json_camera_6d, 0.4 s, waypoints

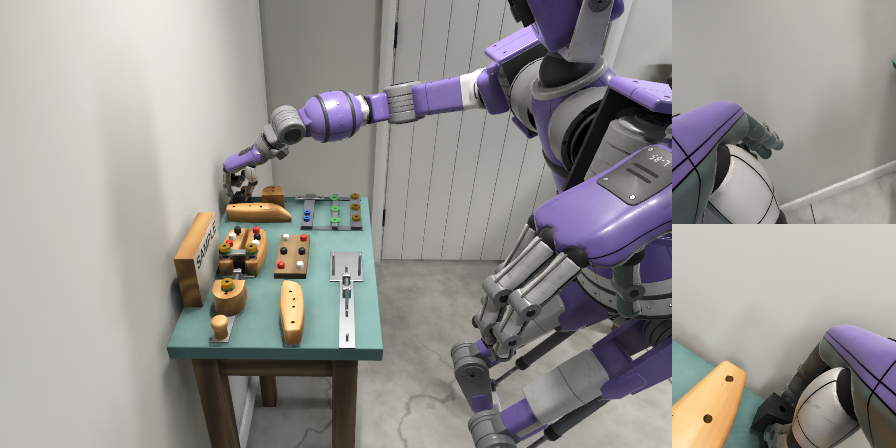R -242 -68 1146, -14 85 52, -99 -12 -8, 4, tips 15 33 124, 16 60 125, 6 44 71, -10 40 63. L 171 67 353, 0 85 52, 99 -9 14, 96, tips 15 12 123, 21 -106 124, 4 -106 125, -13 -107 122. Base. Camera 573, 0 -85 -52
{"right": {"position": [-0.242, -0.068, 1.146], "rotation": [0.003, 0.521, -0.854, -0.990, -0.120, -0.076], "gripper": 0.004, "thumb": [0.015, 0.033, 0.124], "index": [0.016, 0.060, 0.125], "middle": [0.006, 0.044, 0.071], "ring": [-0.010, 0.040, 0.063]}, "left": {"position": [0.171, 0.067, 0.353], "rotation": [-0.165, -0.514, 0.842, 0.986, -0.088, 0.140], "gripper": 0.096, "thumb": [0.015, 0.012, 0.123], "index": [0.021, -0.106, 0.124], "middle": [0.004, -0.106, 0.125], "ring": [-0.013, -0.107, 0.122]}, "base": [0.000, 0.000, 0.000]}

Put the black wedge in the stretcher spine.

{"right": {"position": [-0.204, -0.091, 1.102], "rotation": [0.002, 0.522, -0.853, -0.992, -0.105, -0.067], "gripper": 0.000, "thumb": [0.016, 0.044, 0.121], "index": [0.018, 0.049, 0.122], "middle": [0.006, 0.044, 0.067], "ring": [-0.010, 0.041, 0.059]}, "left": {"position": [0.171, 0.067, 0.353], "rotation": [-0.165, -0.514, 0.842, 0.986, -0.088, 0.140], "gripper": 0.096, "thumb": [0.015, 0.012, 0.123], "index": [0.021, -0.106, 0.124], "middle": [0.004, -0.106, 0.125], "ring": [-0.013, -0.107, 0.122]}, "base": [0.000, 0.000, 0.000]}
